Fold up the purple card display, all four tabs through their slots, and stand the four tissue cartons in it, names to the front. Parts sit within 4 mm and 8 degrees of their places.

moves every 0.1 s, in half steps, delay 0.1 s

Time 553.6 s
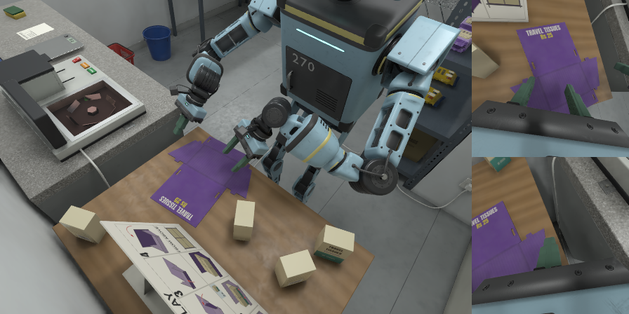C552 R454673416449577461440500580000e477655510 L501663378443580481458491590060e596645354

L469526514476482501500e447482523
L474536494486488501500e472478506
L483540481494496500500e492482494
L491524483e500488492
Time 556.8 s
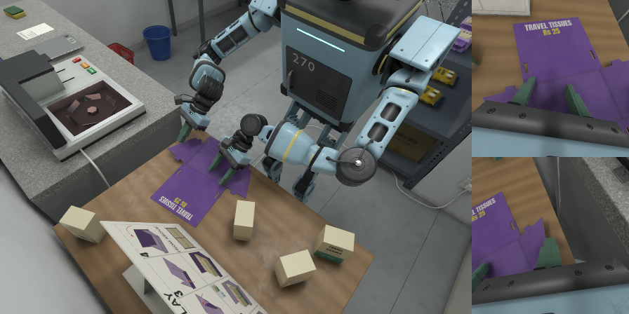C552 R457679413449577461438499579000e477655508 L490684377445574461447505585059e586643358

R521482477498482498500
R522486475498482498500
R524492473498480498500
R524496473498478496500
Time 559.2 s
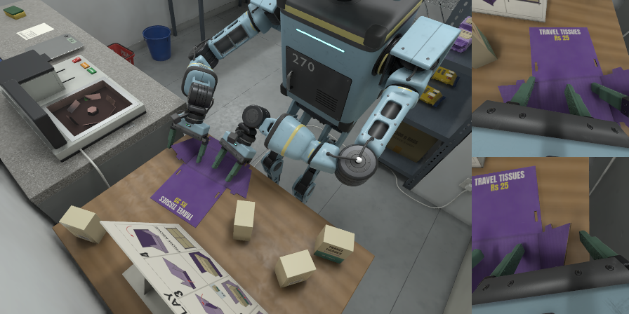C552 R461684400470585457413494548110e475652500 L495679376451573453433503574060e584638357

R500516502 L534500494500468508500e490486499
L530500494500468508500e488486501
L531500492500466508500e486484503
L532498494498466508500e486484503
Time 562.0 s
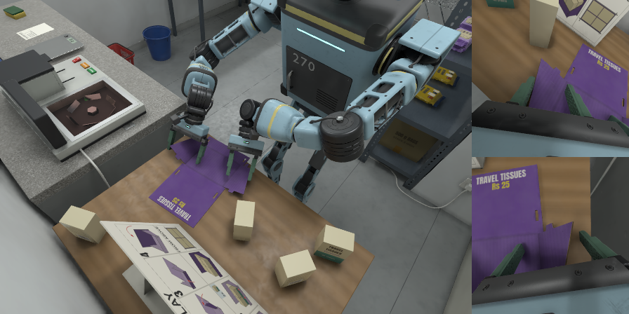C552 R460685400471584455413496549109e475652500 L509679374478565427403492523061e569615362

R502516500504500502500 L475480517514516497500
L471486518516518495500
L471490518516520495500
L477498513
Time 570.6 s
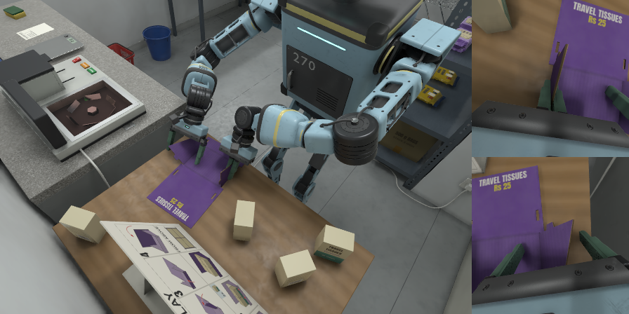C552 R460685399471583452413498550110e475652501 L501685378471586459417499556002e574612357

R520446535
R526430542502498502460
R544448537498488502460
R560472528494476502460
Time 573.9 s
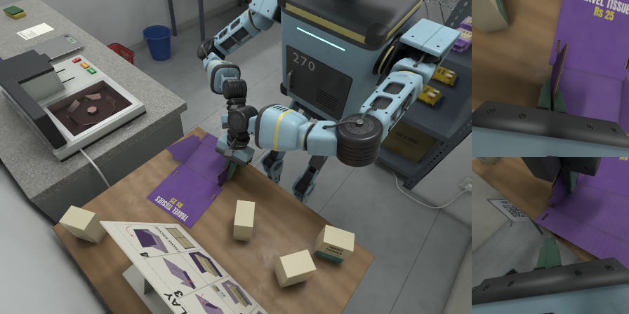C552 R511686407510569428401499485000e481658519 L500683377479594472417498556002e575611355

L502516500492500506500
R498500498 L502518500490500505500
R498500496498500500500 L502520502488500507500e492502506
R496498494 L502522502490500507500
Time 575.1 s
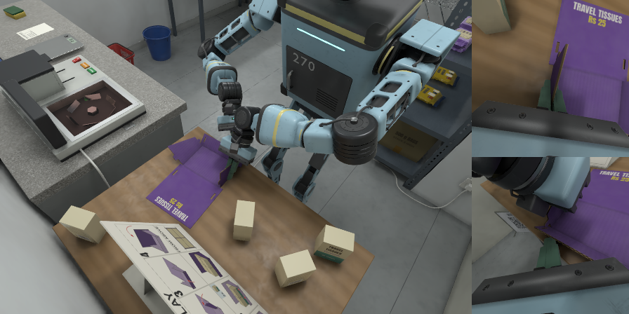C552 R508682402513557419401500484000e481659521 L500685377470586459417498556002e574612356

R483500479498500500500
R487502485
hold
hold
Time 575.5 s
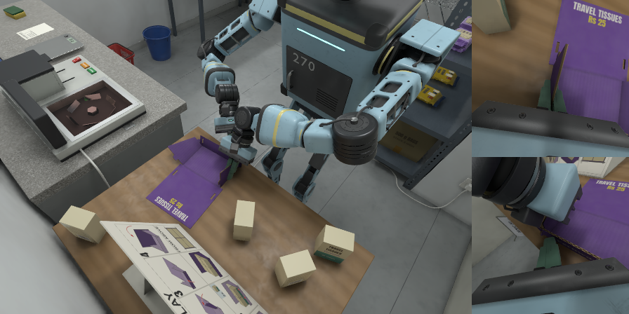C552 R505681398514554417401499483000e481658519 L500685377470586459417498556002e574612356

R496506500
R503510512502502500500
R512514529506502500500e505498522
R516518539512502503500e501494522
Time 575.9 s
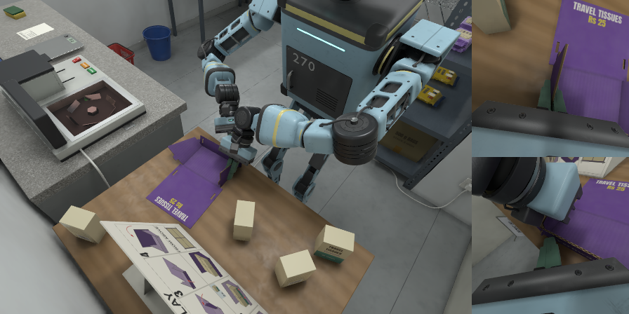C552 R506681399513554417401499484000e481659520 L500685377470586459417498556002e574612356

R511516543518502503540e497492518
R490510537516506503540
R462502530510512507540
R446500527506518506540
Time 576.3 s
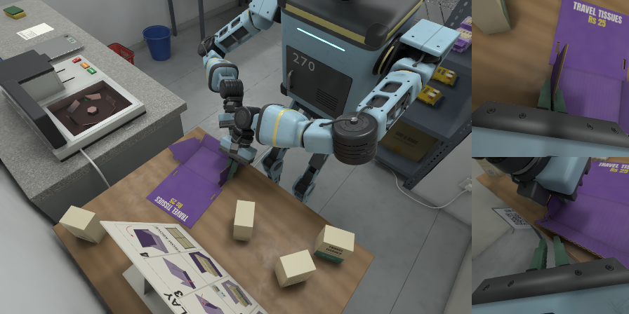C552 R507684408510562422401499486022e481657524 L500685377470586459417498556002e574611357

R440500528506520506540
R440500530508520506540
R438498528508520506540
R440500524506516504531
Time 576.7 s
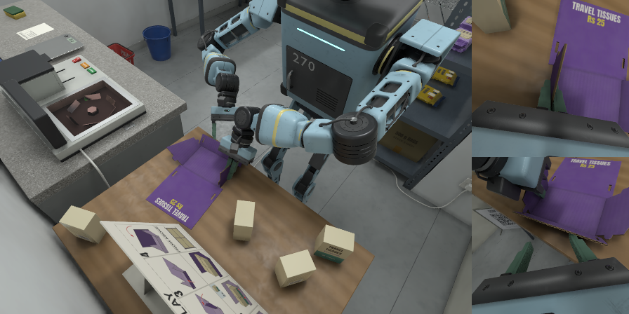C552 R496684414496566425400494500079e480654530 L500685377470586459417498555003e573612357

R441502520504512504500e489474519
R443504515
R456504505 L506518500
R478504503
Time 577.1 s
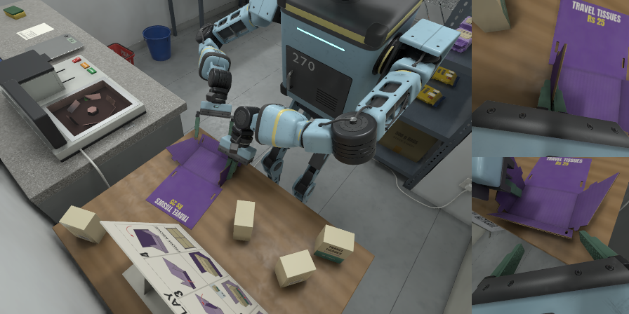C552 R484684419488568428401492508110e478649535 L500685378470586459416497555002e573612357

R492502500
hold
hold
hold
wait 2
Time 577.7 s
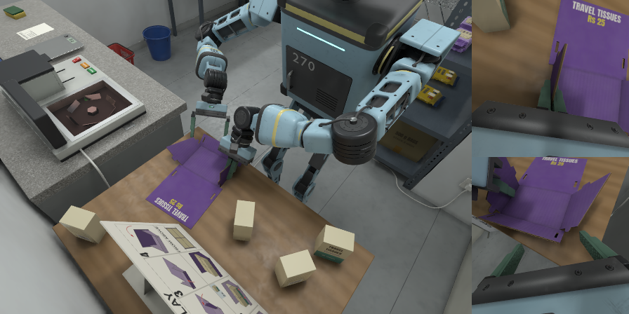C552 R481684419488568428401491508110e478648536 L500685378470586459417497555002e573612357

R502500498
hold
hold
hold
R497498484502498506500
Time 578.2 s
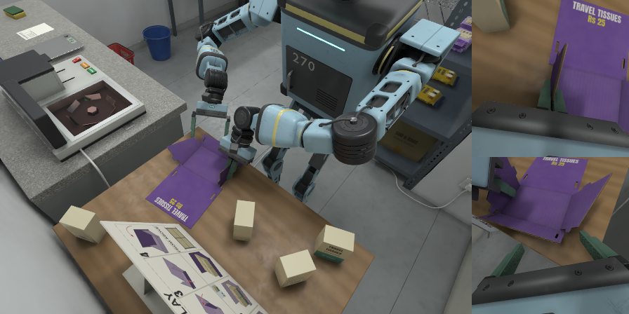C552 R482684419488568428401492508110e478649536 L500685378470586459417497555002e574612357

R496496470502496508500
R500494470
R503492476
R505492478
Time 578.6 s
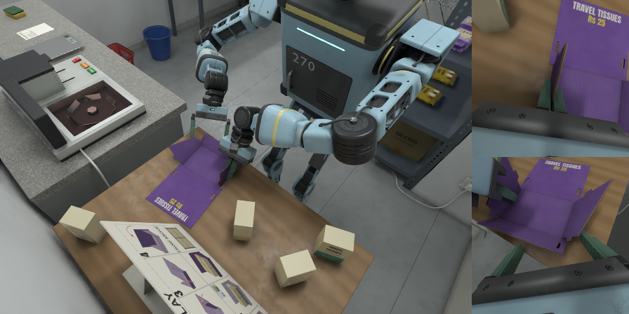C552 R481683414487568428401488506110e477651531 L500685378470586459417497555002e574612357

R507496476500500498500
R507498476500500496500
R507500476500500494500
R503502476498500492500
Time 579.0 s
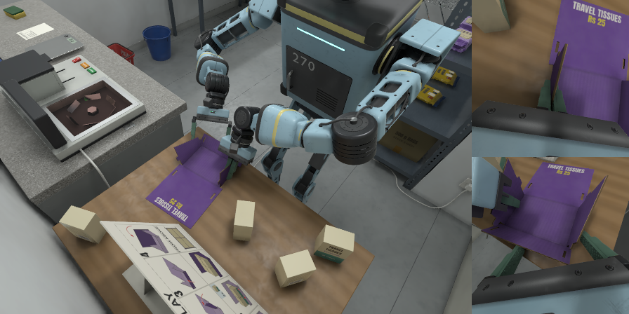C552 R483682410488568428401490507110e477653526 L500685378470586459417498555002e574612357

R499502476
R497500482500498496500
hold
hold
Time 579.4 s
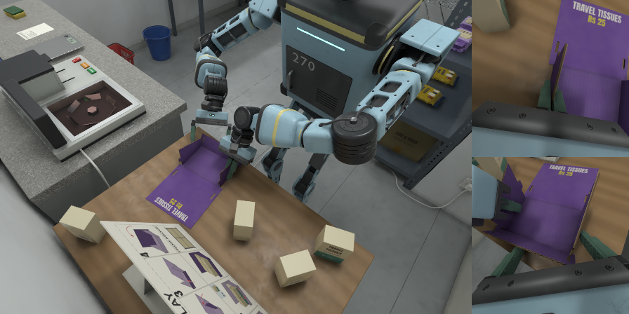C552 R483682407491569428400494506110e477653522 L500685378470586459417498555002e574612357

R500502494498502500500
hold
hold
R496500494
R494502492498500498500
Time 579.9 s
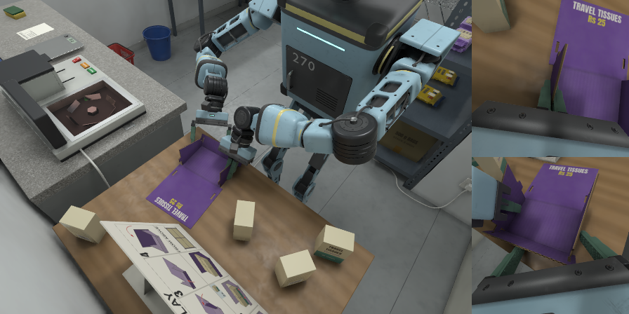C552 R483682406491569428400493507110e477654522 L500685378470586459417498555002e574612357

R493502488
R491502487
R491502485500500498500
R489502483
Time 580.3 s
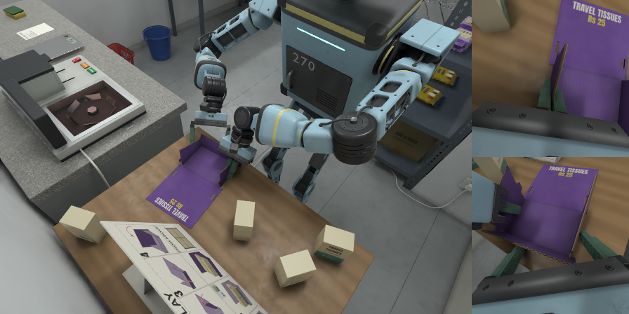C552 R482682405492568428400495506110e477654521 L500685378470586459417498555002e574612357

R487502483
R487502483
R487502483
R485502483
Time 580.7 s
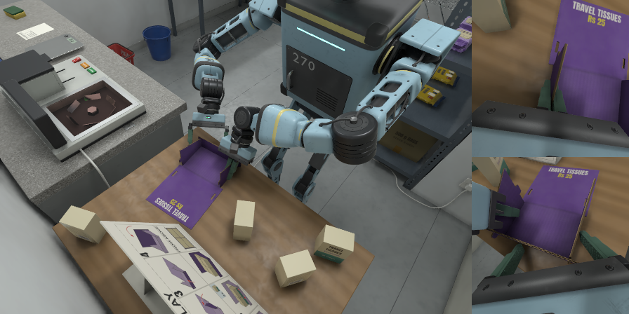C552 R481682403494569428400496505110e477653519 L500685377471586459416498555002e574612357

R485502483
hold
hold
hold
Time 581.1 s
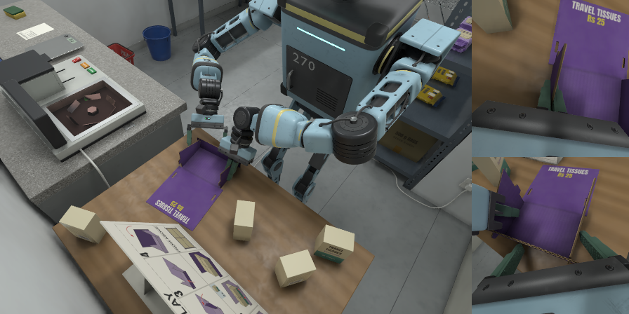C552 R481682402495569428400496503110e476653518 L500685377471586458416498554002e573612357

R483500515
R473494542e495480550
R452488565e488460571
R433482574e485444577 L506514504
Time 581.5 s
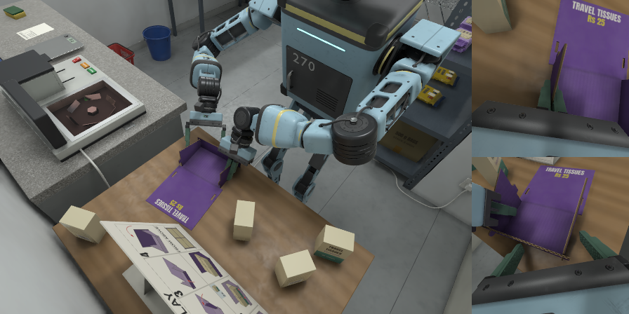C552 R478682406493569428400495505110e475651523 L500685377471586459416498555002e573612357

R419478573e485434575 L506494502
R416474567500496500460 L506470502
R417474547500484498460 L504442502500506498500
R420474527500474498460 L505434510500510500500
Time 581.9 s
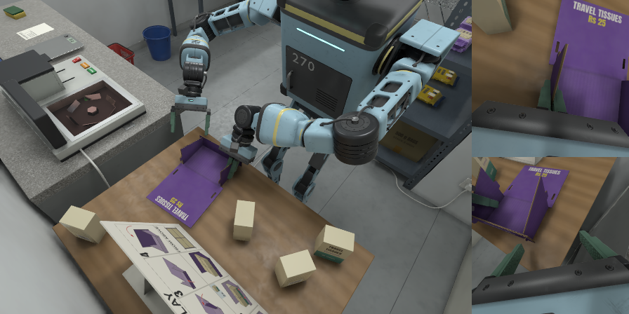C552 R462677422494569428400495504106e472637538 L501683378471587459417498556002e574610356

R430478502500468496460 L507448518500518500500
R441486478500464496460 L511466525500526500500
R457498453500468498460 L512476529500530500500
R472510436500476498460 L512478529500530500500
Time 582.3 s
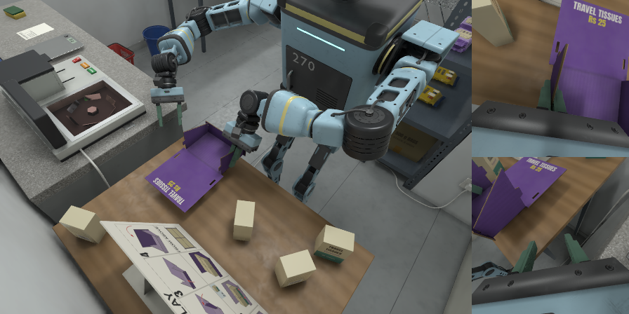C552 R447672423511569428402498482048e469633534 L502671382466586463426499567002e577603353

R482516431502484498466 L511480525500526500500
R486520431502488500500 L509484521500520500500
R486520437500490500500 L505492512500512500500
R487518447500490500500
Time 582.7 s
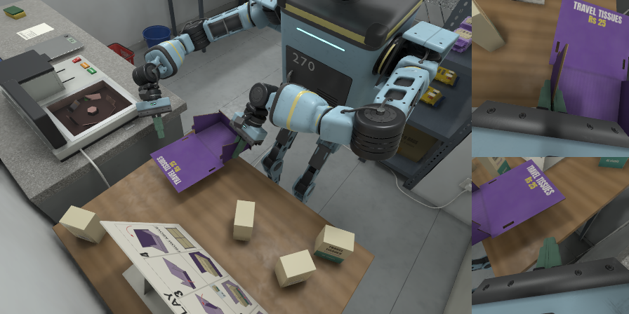C552 R442674409523569431405499468000e467638514 L505666387459586470440499580002e580600351

R492510467
hold
hold
hold
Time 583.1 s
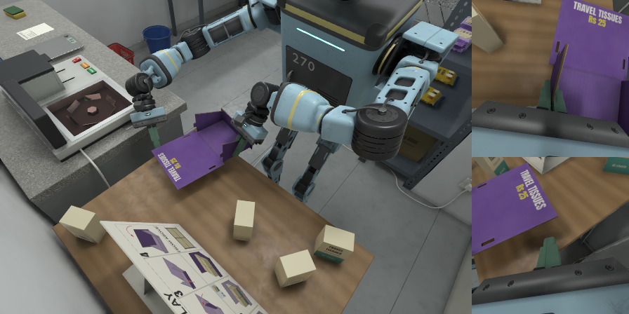C552 R440677401526569432407499464000e467638504 L505666387458586471442499581002e580599351

hold
hold
hold
R500502502
hold
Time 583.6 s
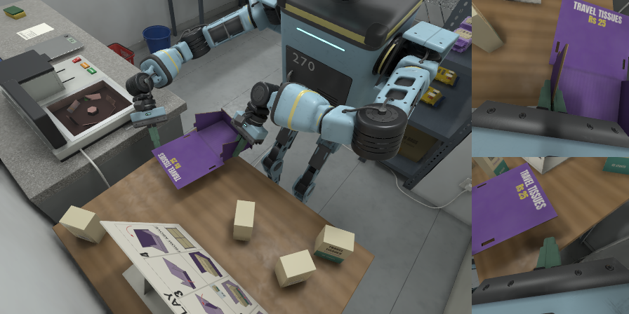C552 R440677402526569432407499464000e467638504 L505666387458586471442499581002e580599351

hold
hold
R523508479498502494500
R544512461499502490500
R538498464498502492500
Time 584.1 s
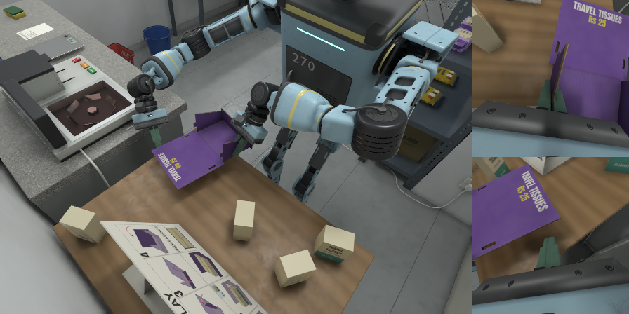C552 R443678399527568431407502465000e467639504 L505666388458586471442499581002e580599351

R515472483
R506458498
R506454506 L500500502
R511446509
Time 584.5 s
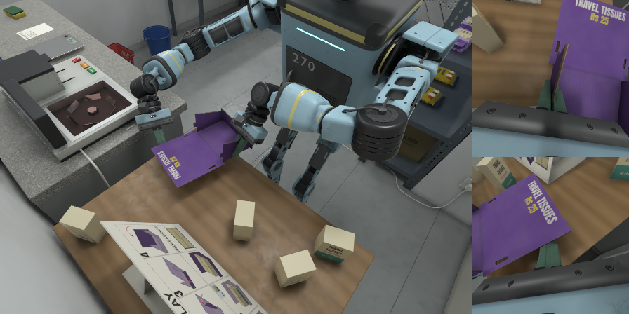C552 R447672396528567431406503465000e467639502 L505666388458586471442499581002e580599351

R519438513
R527438520
R535442524
R542448529
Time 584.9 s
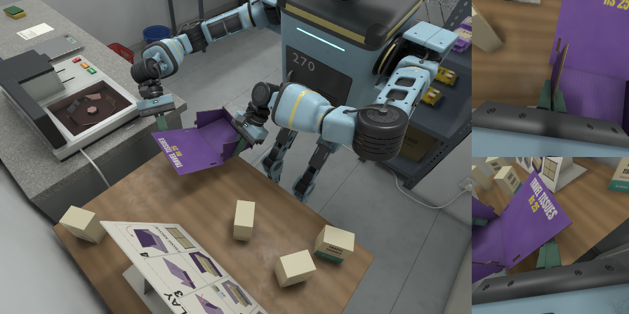C552 R451659399528567431406503466000e465634507 L505666388457586472442498582002e580599351

R546456531
R544468531
R540478529
R537486524
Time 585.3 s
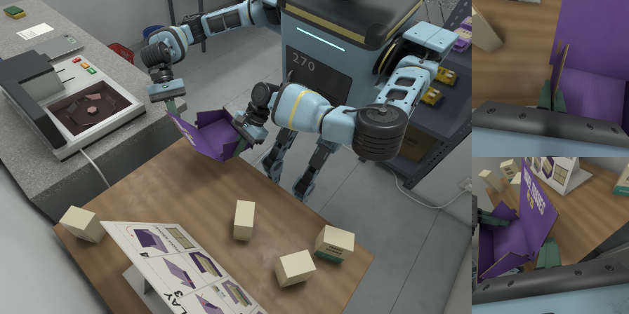C552 R460650406527567431406503466000e464631516 L505666388458586471442499582002e580599351

R533490520
R529494520 L498498500
R527498518
R521500513
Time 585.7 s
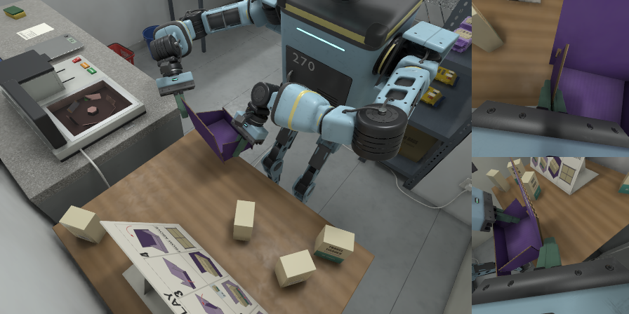C552 R466648410528567431406503466000e464630522 L505666388458586471442499582002e580599351

R515500509
R510502507
R508502504
hold
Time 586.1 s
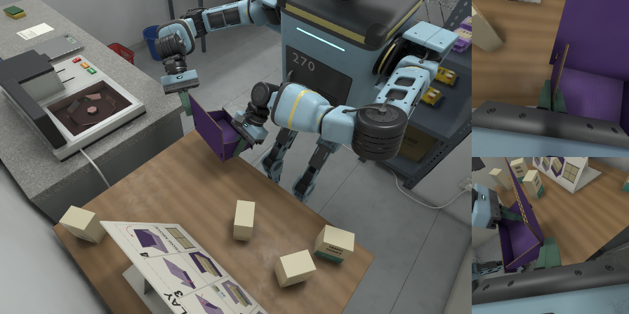C552 R469648412528567431406503465000e465629525 L505666388458586471442499581002e580599351

R504500500
hold
hold
R484494503
R469484510
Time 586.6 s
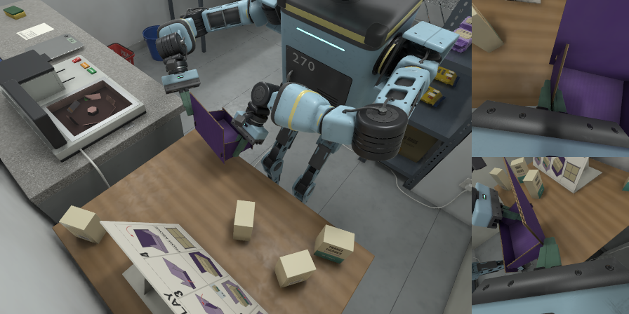C552 R470647413528567431406503465000e465629525 L505666388458586471442499582002e580599351

R466466530
R473454548 L498502498
R481454551 L491514481500498500500e500502500
R488464539 L482530463500496500500
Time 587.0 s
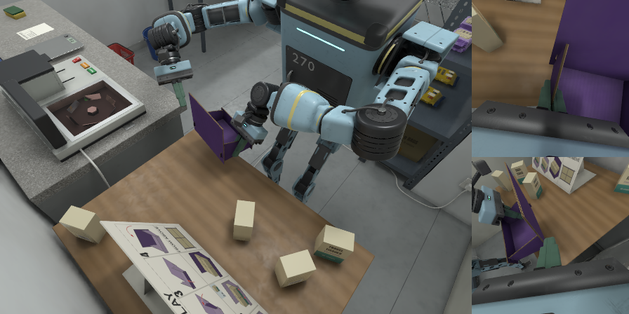C552 R464641419528567431406503465000e465626529 L505666387458586471442499581002e580599351

R493480520 L473544448500494500500
L471554444500494500500
L478558459500496500500
L489556479
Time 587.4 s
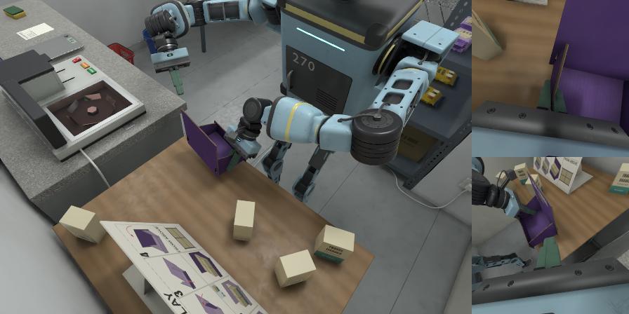C552 R462636424528567431406503465000e465623534 L500675377460586470438499579002e580604351

R500500500 L496548494
L500538500500500500515e496518506
L500520500e496506504
Le498504502
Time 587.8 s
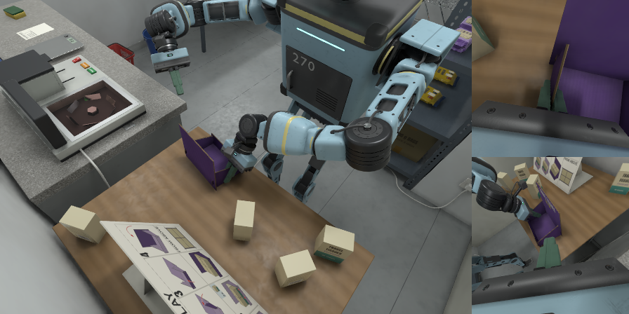C552 R462636424528567431406503465000e465623533 L498685375460586469438499578010e579611352

hold
hold
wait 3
R498498500
R496498500
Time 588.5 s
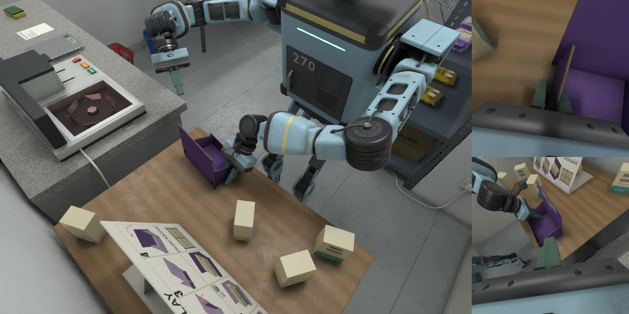C552 R462636424528567431406503465000e465623533 L498685374460586469438499578017e579610352

hold
hold
hold
L509490511
L519468517
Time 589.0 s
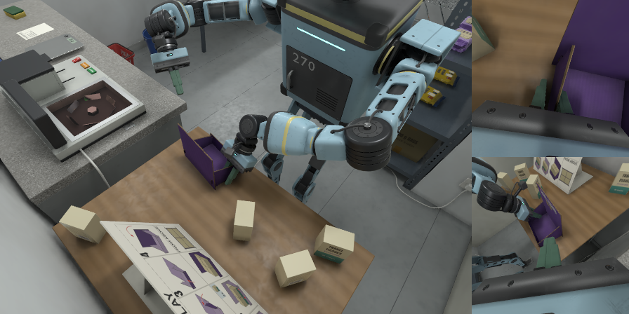C552 R462636424528567431406503465000e465623533 L498685374460586469438499578017e579610352

L525446520
L531436522e513456489
L535428522500498500500e515450489
L537424516500494502540e519452489
